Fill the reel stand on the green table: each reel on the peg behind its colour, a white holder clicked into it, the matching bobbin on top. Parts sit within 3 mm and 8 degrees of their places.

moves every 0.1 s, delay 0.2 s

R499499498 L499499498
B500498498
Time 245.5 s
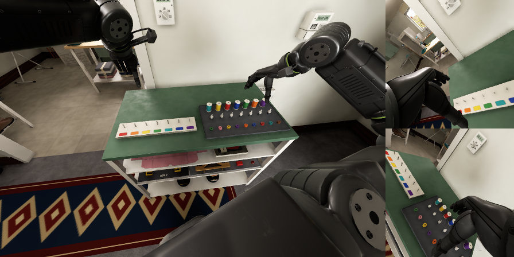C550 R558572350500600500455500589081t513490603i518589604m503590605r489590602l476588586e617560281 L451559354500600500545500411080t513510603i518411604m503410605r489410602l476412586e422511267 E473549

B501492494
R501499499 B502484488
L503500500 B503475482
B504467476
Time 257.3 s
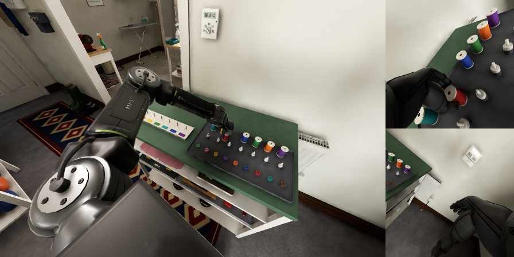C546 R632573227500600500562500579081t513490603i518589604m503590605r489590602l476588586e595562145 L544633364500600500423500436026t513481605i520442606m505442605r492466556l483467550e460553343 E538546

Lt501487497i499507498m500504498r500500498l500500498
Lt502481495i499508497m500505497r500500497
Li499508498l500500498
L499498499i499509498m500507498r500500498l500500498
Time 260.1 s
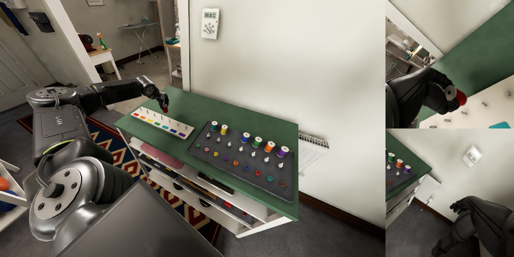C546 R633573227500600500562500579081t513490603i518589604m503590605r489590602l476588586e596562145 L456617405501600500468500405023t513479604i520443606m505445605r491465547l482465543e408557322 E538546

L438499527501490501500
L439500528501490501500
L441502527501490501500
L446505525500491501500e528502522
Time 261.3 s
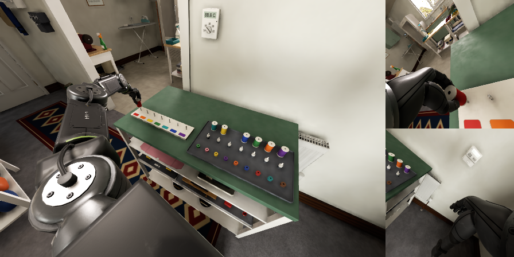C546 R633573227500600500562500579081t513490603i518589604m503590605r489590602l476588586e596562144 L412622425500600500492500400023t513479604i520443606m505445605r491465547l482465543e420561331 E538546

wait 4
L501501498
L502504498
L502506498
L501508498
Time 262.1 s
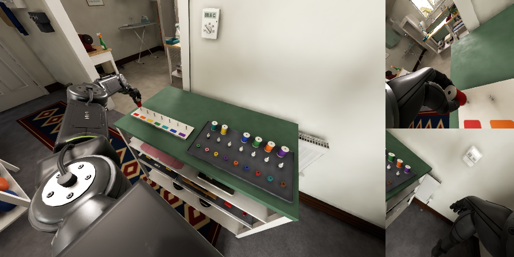C546 R633573227500600500562500579081t513490603i518589604m503590605r489590602l476588586e596562145 L412622426500600500492500400023t513479604i520443606m505445605r491465547l482465543e420561331 E538546

L500510498
L500513499
L500515499
L500514499
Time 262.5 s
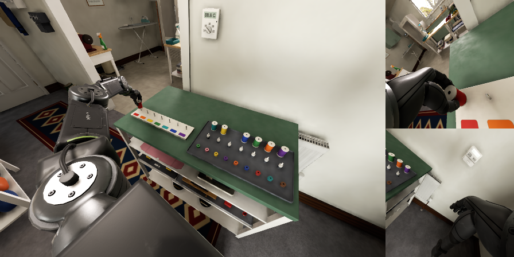C546 R633573227500600500562500579081t513490603i518589604m503590605r489590602l476588586e596562145 L413625425500600500492500400023t513479604i520443606m505445605r491465547l482465543e421562331 E538546

L500511499
L500508499
hold
hold
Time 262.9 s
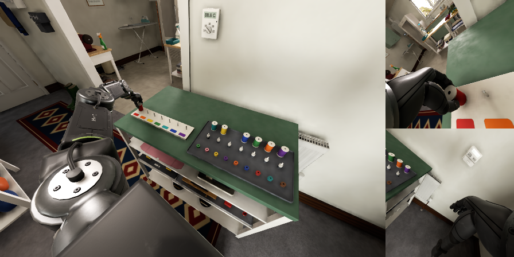C546 R633573227500600500562500579081t513490603i518589604m503590605r489590602l476588586e596562145 L413630425500600500492500400023t512480604i520443606m505445605r491465547l482465543e423565332 E538546

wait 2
Lt502490498i499506499m500504499
Lt500499500i500500501m500500501
Lt500501500i500499500m500499500
Lt500501500i500498500m500498500
Lt500502499i500498499m500498499
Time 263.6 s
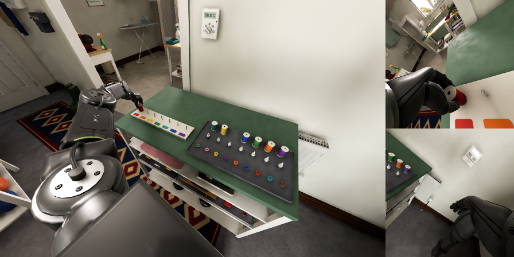C546 R633573227500600500562500579081t513490603i518589604m503590605r489590602l476588586e596562145 L413630426500600501493501400025t512481605i520443606m505444606r491465547l482465543e424566333 E538546

Lt500502500i500497500m500497500
Lt501508500i500492500m500491500r500501503l500500501
Lt501507500l501502503
Lt501504500r500502504l500502504
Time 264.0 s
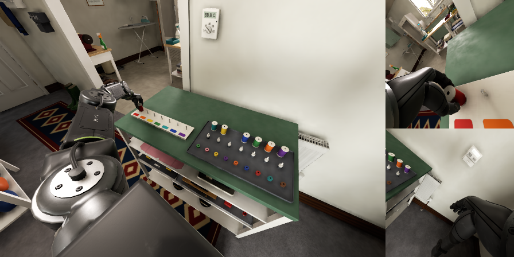C546 R633573227500600500562500579081t513490603i518589604m503590605r489590602l476588586e596562145 L413631425500600500492500400029t512483604i520441606m505442605r491465547l482465543e424566332 E538546

Lr500500505l500501502
Lt500499500r500500504l500500501
Ll500500501
Lr500500502
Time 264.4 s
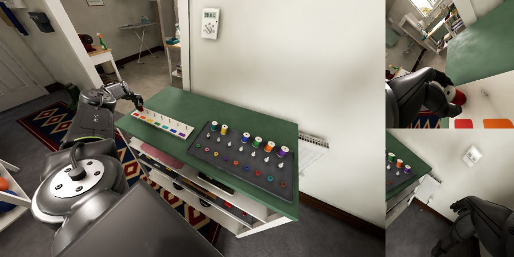C546 R633573227500600500562500579081t513490603i518589604m503590605r489590602l476588586e596562145 L413631425500600500492500400042t513489604i520434606m505434605r491466553l482467547e424566333 E538546

L500498499l500500501
L500493499500501500500l501500501
L500483499500502500500l501500501
L509476495500503500500l500500501
L525474488500504500500l500500501
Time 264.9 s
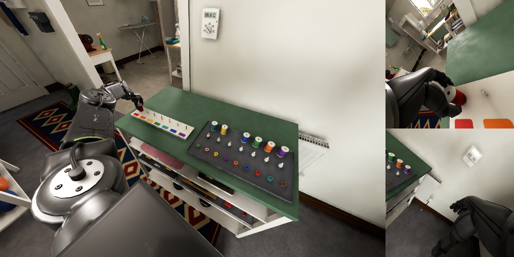C546 R633573227500600500562500579081t513490603i518589604m503590605r489590602l476588586e596562145 L413630425500600500492500400042t513488604i520433606m505434605r491466555l482467548e424566332 E538546

L542480480500506499500l500500501
L555487475500507499500
L561494473500508499500l500500501
L564497472500508500500
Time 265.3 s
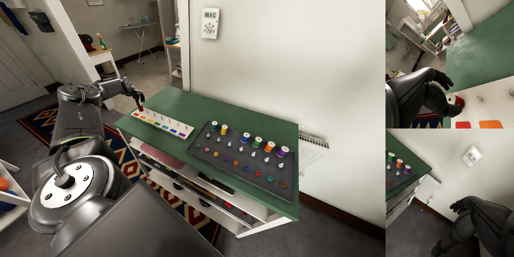C546 R633573227500600500562500579081t513490603i518589604m503590605r489590602l476588586e596562145 L419623422500600500488500401041t513488604i520433606m505434605r491466555l482467549e416559328 E538546

L564498472500508499500
L564498471499508499500
L563499472499508499500
L563500471499508500500
